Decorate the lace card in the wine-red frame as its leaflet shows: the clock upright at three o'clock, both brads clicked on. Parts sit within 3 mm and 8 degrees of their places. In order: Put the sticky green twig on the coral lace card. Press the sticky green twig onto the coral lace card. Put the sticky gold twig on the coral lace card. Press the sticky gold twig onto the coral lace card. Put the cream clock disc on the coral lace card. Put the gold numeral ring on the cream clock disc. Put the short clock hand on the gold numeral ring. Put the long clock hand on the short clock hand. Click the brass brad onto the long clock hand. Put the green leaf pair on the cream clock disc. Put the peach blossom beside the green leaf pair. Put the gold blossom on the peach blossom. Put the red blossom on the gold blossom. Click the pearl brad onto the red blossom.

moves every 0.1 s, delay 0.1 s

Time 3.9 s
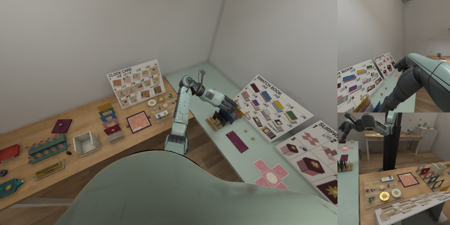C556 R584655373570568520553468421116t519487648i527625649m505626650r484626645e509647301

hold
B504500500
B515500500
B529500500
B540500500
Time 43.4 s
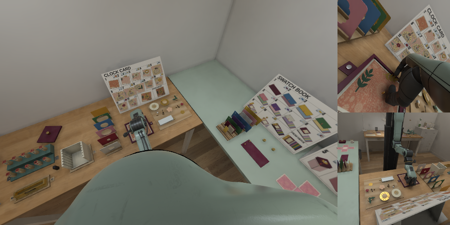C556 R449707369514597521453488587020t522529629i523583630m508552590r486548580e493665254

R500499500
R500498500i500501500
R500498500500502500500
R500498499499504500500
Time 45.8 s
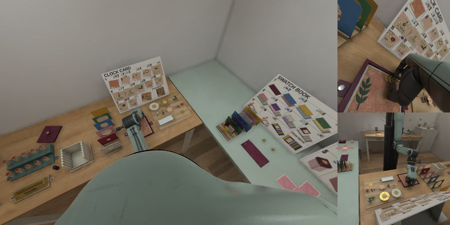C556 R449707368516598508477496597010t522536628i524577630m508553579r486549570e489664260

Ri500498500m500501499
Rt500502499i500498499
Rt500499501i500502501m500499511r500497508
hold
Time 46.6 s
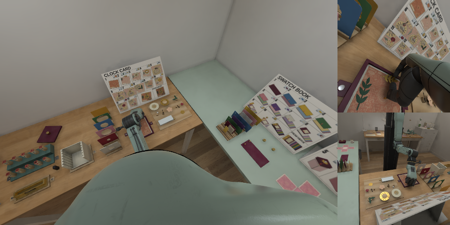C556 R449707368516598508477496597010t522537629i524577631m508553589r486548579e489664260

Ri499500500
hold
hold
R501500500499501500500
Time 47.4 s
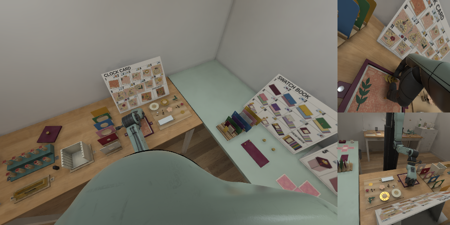C556 R449707368516599505480498598010t522536629i523577630m508553589r486548580e488664261

R500502499
Ri500499500
R500501500
hold
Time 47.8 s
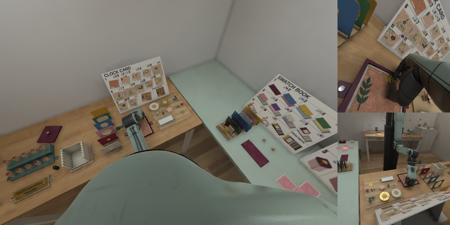C556 R449707368516599505480498598010t522536629i523576630m508553589r486548580e488664261

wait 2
R500501501t500503500
Rt500501500i500499500
R500500501t500503499i500497499m500500497r500500497
R500500501m500499496r500500496
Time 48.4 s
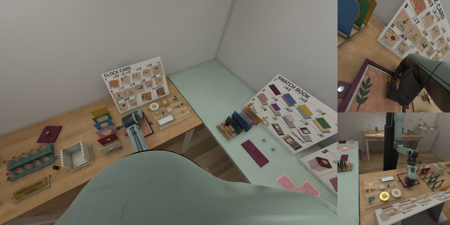C556 R449707368516599505480498598008t522538629i524575630m508553589r486548580e488664261

R499500501
R499500502i500498500m500500496r500500497
Rt500501500m500500496r500500497
Rt500502500m500500496r500500497
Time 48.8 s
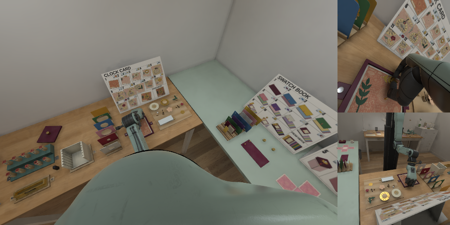C556 R449708369516599505480498598004t523540628i524573629m508552585r486548575e488664261

R500500501i500498500m500500496r500501497
Rt500502500r500501497
R500500501t500502500i500498500m500501497
Rt500501500m500501499r500501499
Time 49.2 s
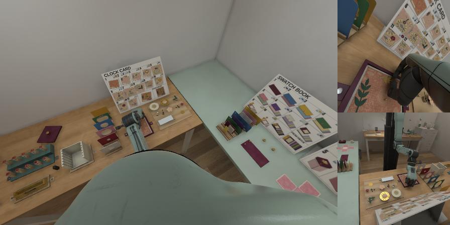C556 R449707369516599505480498598001t523541628i524571629m508552580r486549571e488664262

Rm500500501r500501500
Rm500500503r500500502
Rt500499501i500500501m500499504r500499503
Rm500500504r500499504
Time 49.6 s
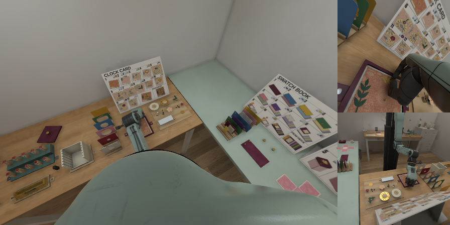C556 R449707369516599505480498598000t523543628i524570629m508553580r486550571e488664262

Ri500501501m500500504
R500500500501500501500m500500503r500500503
Rm500500503
R501500500503499504500r500500502
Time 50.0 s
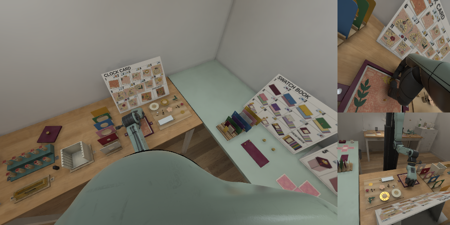C556 R449707369516599506480498598000t523542628i524570630m508553585r486549575e488664261

R502499501504499506500
R502500501505499507500t500499500m500500501
R501500501505499507500r500500501
R501500500503499505500t499500500
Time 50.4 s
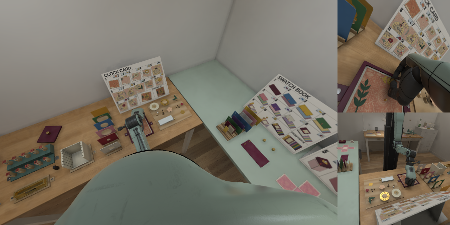C556 R449707370508599511479491597001t523542628i525570630m508552587r486549577e491665258

R501500501502500502500t500498501i500502500
hold
Rm499500501
Ri499501500m499500503r500499502
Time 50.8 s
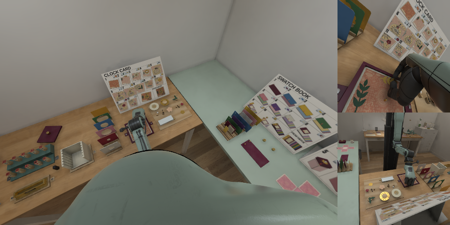C556 R449707370504599515479486597003t522540629i524572631m508552587r486549578e492665255

Ri499501500m500500502
Ri499501500
hold
R500501499
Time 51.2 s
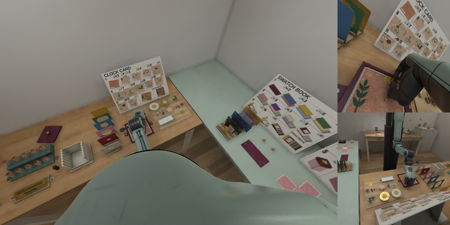C556 R449707370504599515479486597004t523540629i524573631m508552589r486548580e492665255

hold
R500501500
R500501500
R500501500
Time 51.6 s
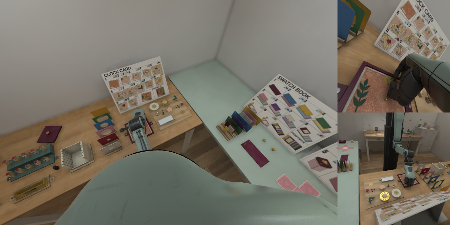C556 R449708370504599515479486597005t523540629i524574631m508552589r486548580e492665255

hold
R500502500
hold
hold
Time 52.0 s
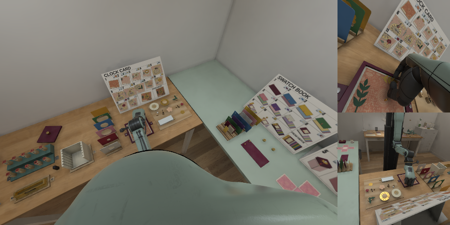C556 R449708370504599515479486597004t523540629i524573630m508552589r486548580e492665255

hold
hold
R500501501t500498500i500502500
hold
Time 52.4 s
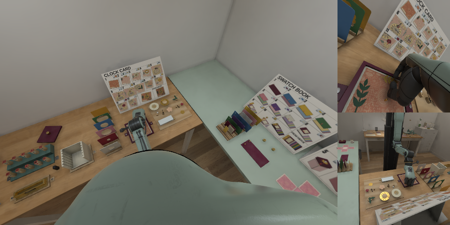C556 R449708370503599515479486597004t523540629i524573630m508552589r486548580e492665255

R500501502t500495500i499505501
R499500503i499505501
Ri499506501
hold
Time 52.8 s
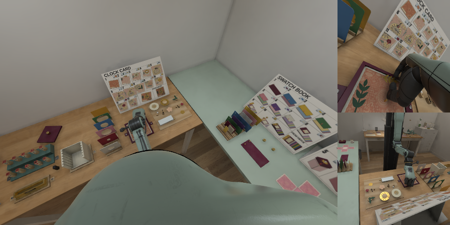C556 R449708371504599515479486597009t522536629i524575630m508552589r486548580e492665256

Rt500501500i499503501
Rt500501500
hold
hold
R500500500497500500500i500500501
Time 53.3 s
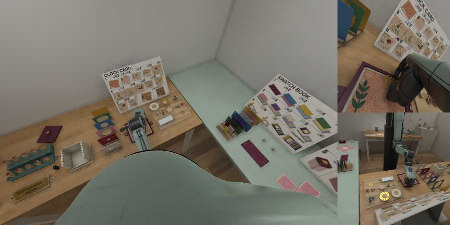C556 R449708371504599515479486597011t523536629i523579630m508552589r486548580e492665256

R500499500494500500500i500499501
R500500501493500499500
R500500501493500499500i500498501
R500500500494500499500
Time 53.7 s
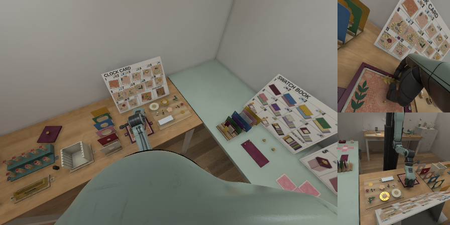C556 R449707371504600507479494598011t523536629i523579631m508552589r486548580e490664259

R500501499495500499500i500499500
R501502498i500499500
R501502497
R500501497
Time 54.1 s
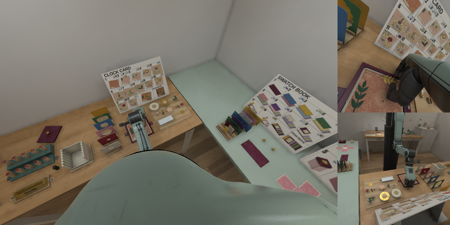C556 R449707370505600501479500598010t523536629i523577631m508552589r486548580e489664263

R500501497
hold
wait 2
R500501499
R500501498
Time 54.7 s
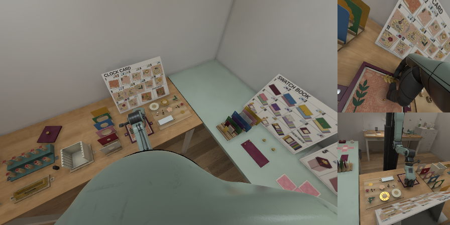C556 R449707370505600501479500598010t523536629i523577631m508552589r486548580e489664262

R500500498i500499500
R500500498i500499499
R500501498i500499499
R500501498
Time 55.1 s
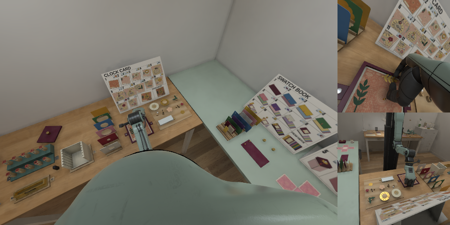C556 R449707369505600501479500598010t523536629i523578631m508552589r486548580e490664261

R500500498
R500500498i500498499
Ri500497499
hold
